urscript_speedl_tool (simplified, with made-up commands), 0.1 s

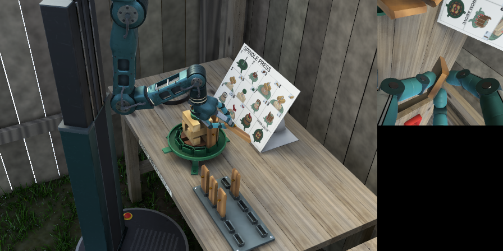R 147 1071 1347, 71 69 13, 68 -72 12, 16, tips 0 -15 153, 15 9 154, -15 9 154. Base. Camera 1302, 0 63 78, 100 -1 0

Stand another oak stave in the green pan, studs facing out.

speedl(in_tool([0.285, 0.061, -0.051, -0.13, 1.01, -1.63]), a=5)
rq_move(252)
set_thumb([0.000, 0.000, 0.000])
set_index([0.000, 0.000, 0.000])
set_middle([0.000, 0.000, 0.000])
set_base([0.000, 0.000, 0.00])
